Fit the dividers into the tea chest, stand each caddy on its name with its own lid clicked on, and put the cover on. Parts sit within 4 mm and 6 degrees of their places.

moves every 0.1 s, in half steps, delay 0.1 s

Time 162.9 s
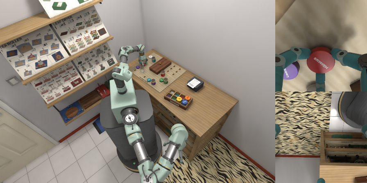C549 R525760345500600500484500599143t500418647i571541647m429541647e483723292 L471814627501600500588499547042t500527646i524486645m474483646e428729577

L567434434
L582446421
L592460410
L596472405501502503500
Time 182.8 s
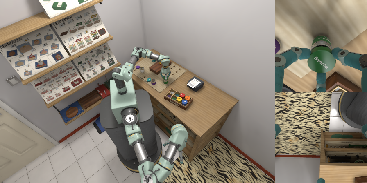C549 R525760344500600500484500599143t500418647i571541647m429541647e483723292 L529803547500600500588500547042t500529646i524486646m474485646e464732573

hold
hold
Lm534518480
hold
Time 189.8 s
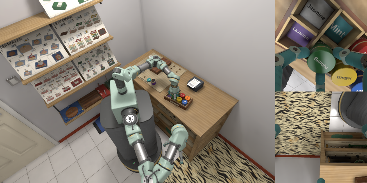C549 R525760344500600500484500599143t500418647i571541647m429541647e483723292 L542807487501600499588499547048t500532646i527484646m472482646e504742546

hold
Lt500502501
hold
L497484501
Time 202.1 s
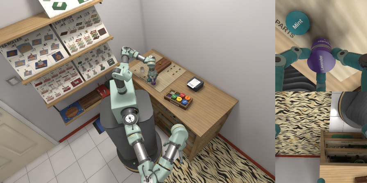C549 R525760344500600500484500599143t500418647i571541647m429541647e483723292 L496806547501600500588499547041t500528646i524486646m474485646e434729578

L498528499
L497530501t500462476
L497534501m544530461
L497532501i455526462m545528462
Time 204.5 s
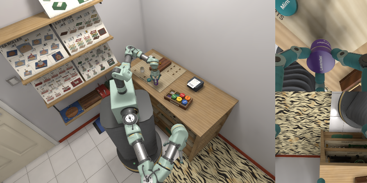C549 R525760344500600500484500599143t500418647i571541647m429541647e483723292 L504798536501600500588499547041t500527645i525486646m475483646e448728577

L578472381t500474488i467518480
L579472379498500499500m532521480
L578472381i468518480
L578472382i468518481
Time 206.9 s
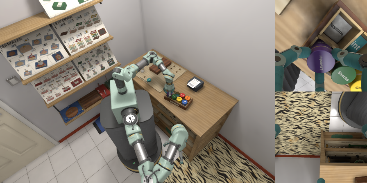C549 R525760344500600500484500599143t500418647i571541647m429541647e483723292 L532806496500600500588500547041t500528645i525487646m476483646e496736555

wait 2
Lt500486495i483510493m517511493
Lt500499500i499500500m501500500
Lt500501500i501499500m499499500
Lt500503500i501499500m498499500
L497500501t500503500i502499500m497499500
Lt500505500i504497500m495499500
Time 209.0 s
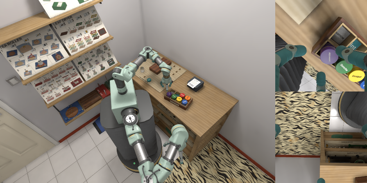C549 R525760344500600500484500599143t500418647i571541647m429541647e483723292 L525791506501600500588499548058t500536646i532482646m468481646e487727563

L405496630499496502500
L405498628499494502500
L403498627
L403498627502494501500
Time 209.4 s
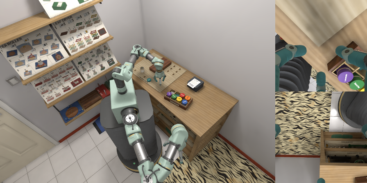C549 R525760344500600500484500599143t500418647i571541647m429541647e483723292 L511790525501600499587500550058t500536646i532482646m468481646e464726574

L405498628
L405498628502494501500
L405498630
L410506621
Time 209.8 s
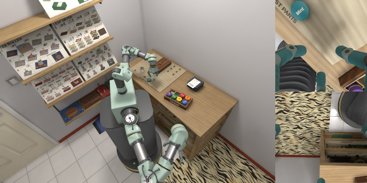C549 R525760344500600500484500599143t500418647i571541647m429541647e483723292 L497790545501600500585500552058t500536646i532482646m468481646e438726578

L421522604501496503500
L441540577e426506485
L464552546e463508491
L480548522
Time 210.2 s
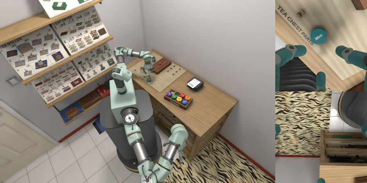C549 R524760344500600500484500599143t500418647i571541647m429541647e483723292 L485794560500600500584501554058t500536646i532482646m468481646e419727576

hold
L496514500
L498504499
hold
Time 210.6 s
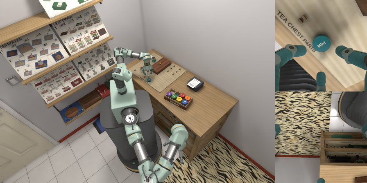C549 R525760344500600500484500599143t500418647i571541647m429541647e483723293 L484799562499600500584501554058t500536646i532482646m468481646e417727576

hold
hold
L498514499499500497500
L498532499
L498556499
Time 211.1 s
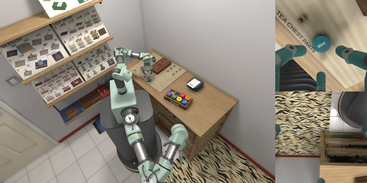C549 R525760344500600500484500599143t500418647i571541647m429541647e483723292 L484800562500600500584500554058t500536646i532482646m468481646e417728576

L499570497
L499574497
L499568497
L498558499
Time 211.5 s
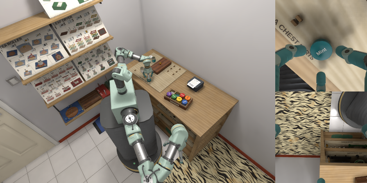C549 R525760344500600500484500599143t500418647i571541647m429541647e483723293 L484811562500600500584500554058t500536646i532482646m468481646e419728576

L498548499
L498532499
hold
hold
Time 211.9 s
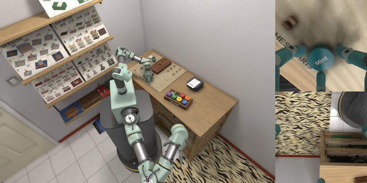C549 R525760344500600500484500599143t500418647i571541647m429541647e483723292 L484818562500600500584500554058t500536646i532482646m468481646e422729577

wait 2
Lt500497500i497502500m503502500
Lt500496500i496502500
Li496502500m504502500
Lt500496500i496502500m504502500
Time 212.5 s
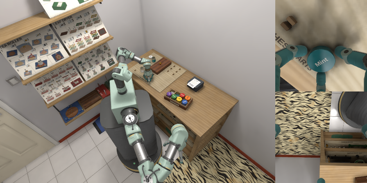C549 R525760344500600500484500599143t500418647i571541647m429541647e483723292 L484819562500600500584500554053t500534646i530483646m470483646e422729577

Lt500496500i496502500m503502500
Li496502500m503502500
Lt500501500i499501500m501501500
Lt500490497i486508495m514508495
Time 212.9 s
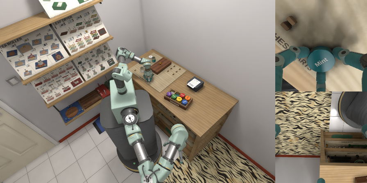C549 R525760344500600500484500599143t500418647i571541647m429541647e483723292 L484818562500600500584500554046t500531646i527484647m473484647e422729577

Lt500480492i474515487m526515487
Lt500472487i467519479m533519480
L497494501
L499476504i468518480m531518481
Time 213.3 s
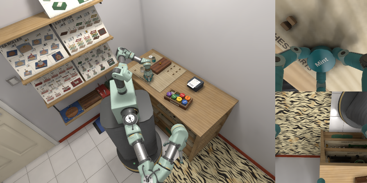C549 R525760344500600500484500599143t500418647i571541647m429541647e483723292 L484819562500600500584500554042t500529646i525485646m475486646e422729577

L497456514t500474488i469519481
L497444546500498500500
L493440581
Re503500499 L491446613e468498494
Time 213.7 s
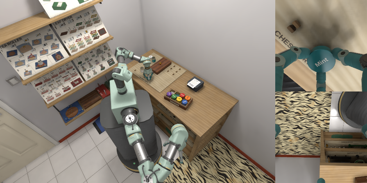C549 R525760344500600500484500599143t500418647i571541647m429541647e483723292 L484813565500600500584500554042t500529645i525485646m475486646e420728576

L488450631500498500500e476500495
L489454640e488500497
L488456642502496501500e502498501
L490456638e514498503
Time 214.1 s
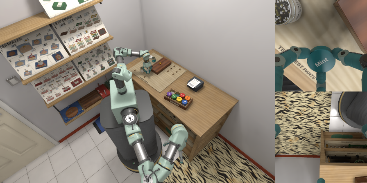C549 R525760345500600500484500599143t500418647i571541647m429541647e483723292 L483806585500600499583500555042t500529645i525485646m475486646e416728575

L491458630
L491464608
L492472583
L494482552
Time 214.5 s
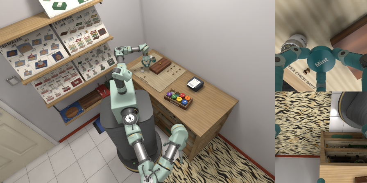C549 R525760345500600500484500599143t500418647i571541647m429541647e483723292 L482800604500600500583500556042t500529645i525485646m475486646e418727576

hold
hold
hold
hold
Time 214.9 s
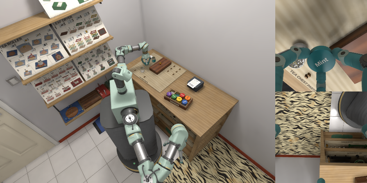C549 R525760345500600500484500599143t500418647i571541647m429541647e483723292 L481799609500600500583500556042t500529645i525485646m475486646e420727576

Li469520480
B500501499
B498507495
B496519488
B493534479
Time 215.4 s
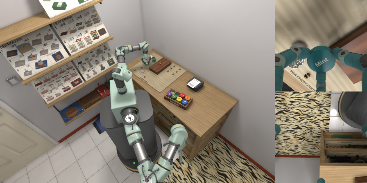C549 R523760345500600501486499599143t500418647i571541647m429541647e480723295 L483798610500600501583500555042t500529646i525486646m475486646e421727579

L494504509498498499500 B491547472
B490555466
B489559463
B489559463
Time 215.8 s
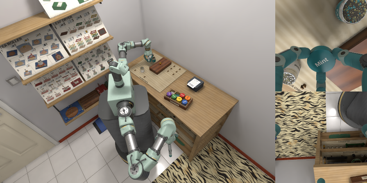C549 R509759358500600500493500600143t500418647i571541647m429541647e466723307 L490799625500600500587500549042t500529646i525486646m475486646e425727594

B490555466
B492547471
B493536477
B495522486
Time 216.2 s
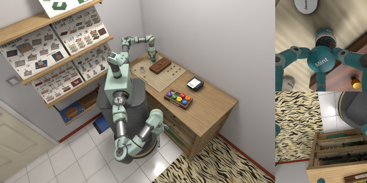C549 R495759372500600500503500600143t500418647i571541647m429541647e446723326 L501799640500600500591500541042t500529646i525486646m475486646e435727617

hold
hold
hold
hold
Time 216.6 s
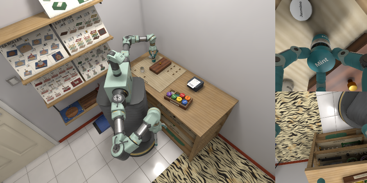C549 R493760373500600500504500600143t500418647i571541647m429541647e441723331 L503798641500600500592500539042t500529646i525486646m475486646e437727622

Li470521481
hold
hold
hold
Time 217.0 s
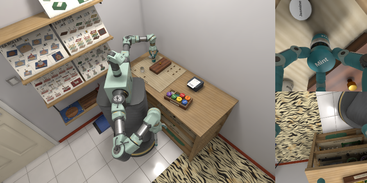C549 R493759374500600500504500600143t500418647i571541647m429541647e442723331 L503799642500600500592500539042t500529646i526486646m476485645e437727622

L497496497
Li469520480m529519482
hold
hold
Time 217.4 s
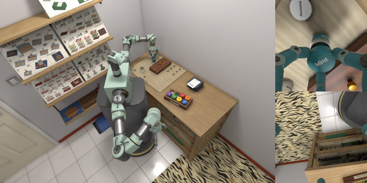C549 R493760374500600500504500600143t500418647i571541647m429541647e441723331 L503799641500600500592500539042t500529646i526486646m476486645e437727622

L497510501
L497520501503502499500
L497528501
L497530501
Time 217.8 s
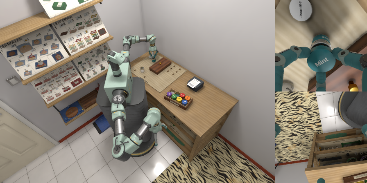C549 R493760374500600500504500600143t500418647i571541647m429541647e441723331 L503801642500600501592500539042t500529646i526486646m476486645e437727622

L498526499
L498522499
hold
hold
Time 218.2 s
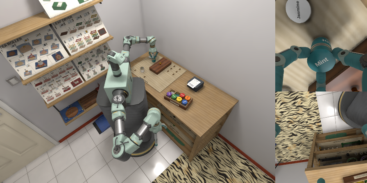C549 R493760374500600500504500600143t500418647i571541647m429541647e441723331 L503805642500600501592499539042t500529646i526486646m476486645e438728622

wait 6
L497496497
hold
hold
hold
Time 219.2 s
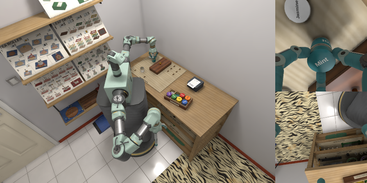C549 R493760374500600500504500600143t500418647i571541647m429541647e441723331 L503806642500600501592499539042t500529646i526486646m476486645e438728622

hold
L498506499t500464479i458525467m540525469
L498516499t500462477i456526463m542526465
L498526499t500461476i456526462m542526464
L498528499i456527462
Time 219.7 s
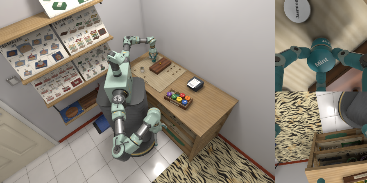C549 R493760374500600500504500600143t500418647i571541647m429541647e441723331 L503807642500600501592499539041t500529645i525486646m476486645e438728622

L498528499
L497534501m542527465
L497534501t500462477i455526462m543525464
L496530500
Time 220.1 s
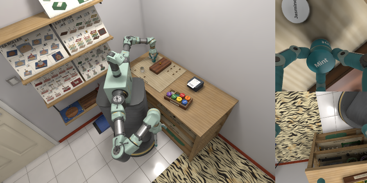C549 R492760373500600500504500600143t500418647i571541647m429541647e442723331 L503808642501600502592498539041t500528645i525486645m477486644e439728622

L496516500
L496502500
L495484502
L496468500
